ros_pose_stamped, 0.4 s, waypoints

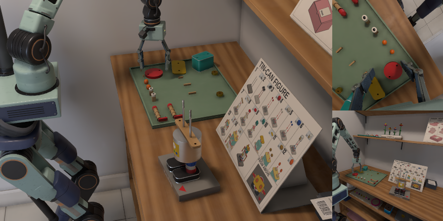R 473 235 73, 0 -1 -100, -93 36 0, 90. Base. Camera 222 -1551 1012, 14 83 -54, 98 -18 -4
pose: {position: {x: 0.4733, y: 0.2349, z: 0.0734}, orientation: {x: 0.567, y: -0.824, z: 0.003, w: 0.004}}
gripper: {position: 0.0900}
base: {forward: 0.0000, left: 0.0000, turn_left: 0.000}

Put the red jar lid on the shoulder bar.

pose: {position: {x: 0.4743, y: 0.2739, z: 0.0589}, orientation: {x: 0.568, y: -0.823, z: 0.001, w: 0.000}}
base: {forward: -0.0001, left: 0.0001, turn_left: 0.000}
